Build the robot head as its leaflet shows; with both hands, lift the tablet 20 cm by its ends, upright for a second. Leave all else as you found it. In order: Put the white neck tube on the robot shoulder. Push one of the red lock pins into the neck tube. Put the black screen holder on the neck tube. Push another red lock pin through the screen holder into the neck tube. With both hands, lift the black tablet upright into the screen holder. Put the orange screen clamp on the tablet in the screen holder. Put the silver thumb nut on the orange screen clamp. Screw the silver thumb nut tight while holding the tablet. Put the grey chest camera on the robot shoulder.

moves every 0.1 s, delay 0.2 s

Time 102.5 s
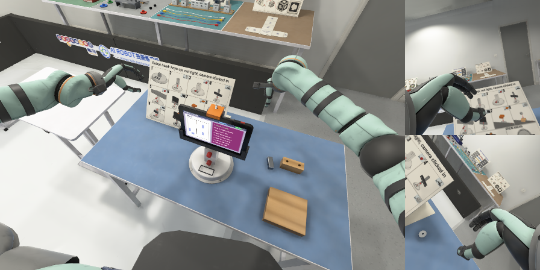C553 R562618382500600501521499598045t513511605i518568605m503568605e591576289 L449594374566571525492540409032t512483604i517439605m504439605e380554286

B500500517
hold
hold
hold
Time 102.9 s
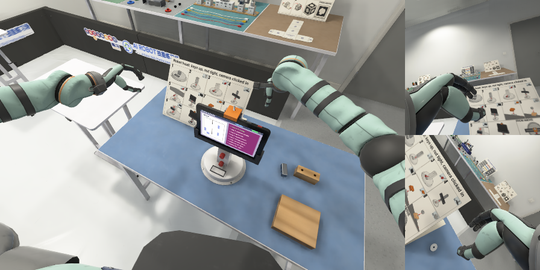C553 R562618382500600501521499598045t513511605i518568605m503568605e590576291 L449594374566571525492540409032t512483604i517439605m504439605e379554283

hold
hold
R500499498 L501499498
R501503499e497508501 L501503498e501505502
R501510499e496517501 L502509499e501512502
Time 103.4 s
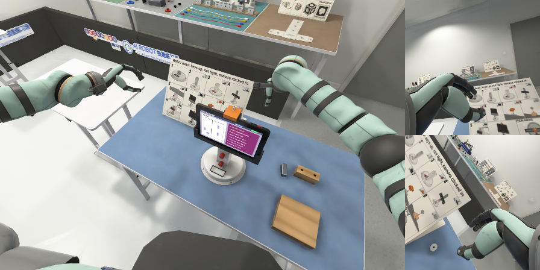C553 R562618382500600501521499598045t513511605i518568605m503568605e589576291 L449594374566571525492540409032t512483604i517439605m504439605e378554283

R501516499e497525501 L502515499e500519502
R501520499e498529501 L501520499e500523502
R501525499500500500500e498531501 L501525499e500527502
R501522499e498529502 L502521499500500500500e500525502
